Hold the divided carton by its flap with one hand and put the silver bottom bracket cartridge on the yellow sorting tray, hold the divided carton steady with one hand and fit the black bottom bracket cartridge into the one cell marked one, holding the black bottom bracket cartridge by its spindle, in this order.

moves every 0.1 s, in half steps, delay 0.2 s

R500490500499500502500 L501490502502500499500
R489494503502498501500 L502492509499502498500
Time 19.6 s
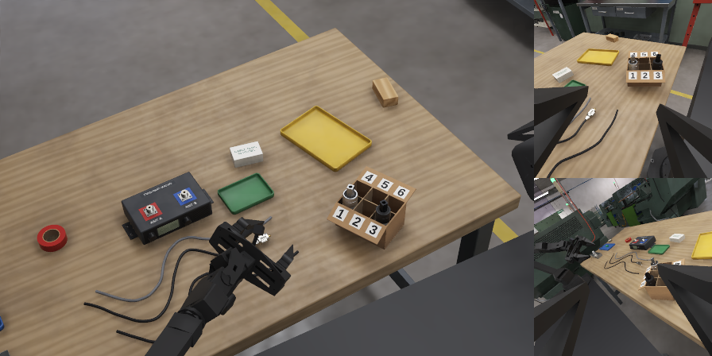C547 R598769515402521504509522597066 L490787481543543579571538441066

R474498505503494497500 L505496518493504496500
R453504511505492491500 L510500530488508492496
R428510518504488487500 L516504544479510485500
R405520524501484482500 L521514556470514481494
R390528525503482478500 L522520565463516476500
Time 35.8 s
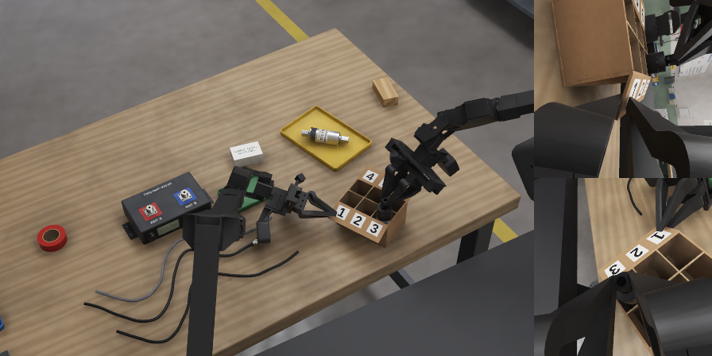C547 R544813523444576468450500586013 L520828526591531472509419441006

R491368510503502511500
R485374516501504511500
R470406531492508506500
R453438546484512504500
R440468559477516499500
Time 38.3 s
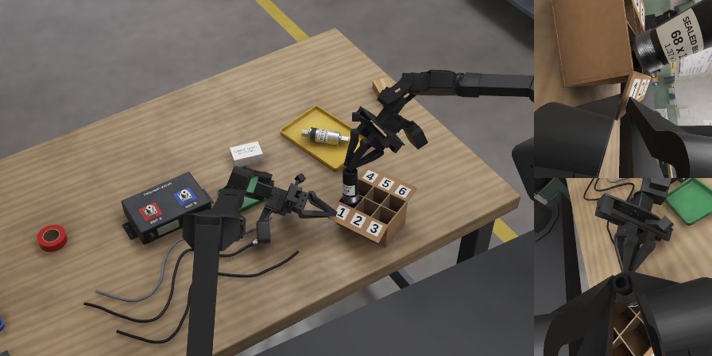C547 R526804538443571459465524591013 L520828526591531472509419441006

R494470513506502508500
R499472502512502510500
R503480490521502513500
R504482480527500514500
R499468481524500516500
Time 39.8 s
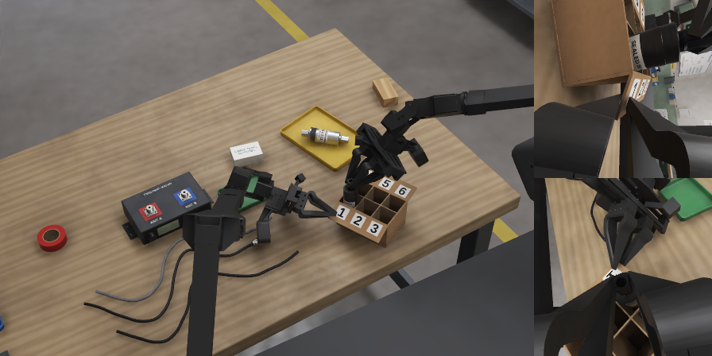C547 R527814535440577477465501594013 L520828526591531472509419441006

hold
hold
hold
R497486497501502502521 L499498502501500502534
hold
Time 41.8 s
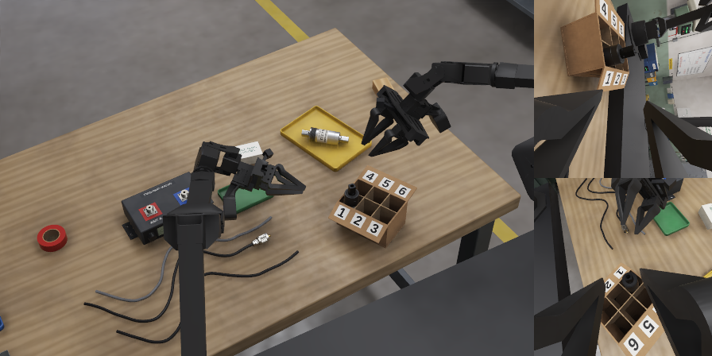C547 R536790538438576479466499594034 L503813531591531473510419442040

hold
hold
hold
hold
hold
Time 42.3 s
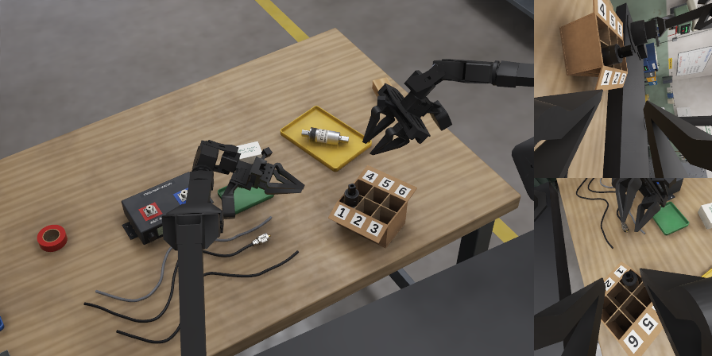C547 R536790538439576479466499594034 L503813531591531472510419442040

hold
hold
hold
hold
hold
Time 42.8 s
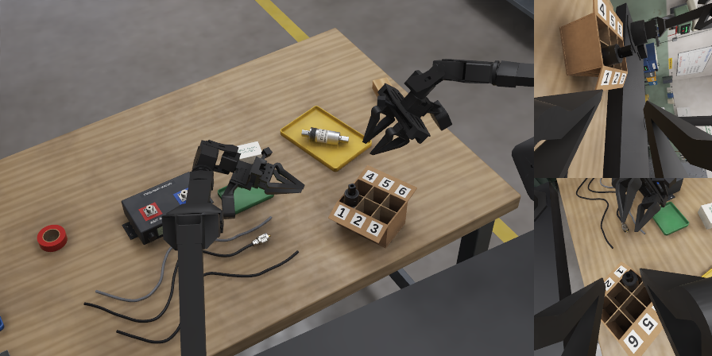C547 R536790538439576479466499594034 L503813531591531472510419442040

done
